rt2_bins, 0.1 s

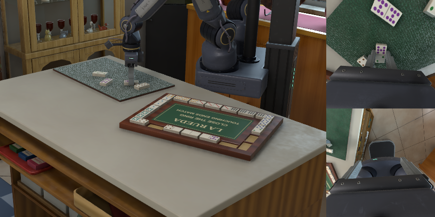R 309 3 316, 0 0 -100, 0 -100 0, 110. L 345 387 25, 0 0 -100, 40 -92 0, 27. Base. Camera -447 2178 713, 32 -87 -38, -93 -35 3

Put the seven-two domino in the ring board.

0 128 128 128 128 128 128 0 127 129 136 128 128 128 221 128 128 128
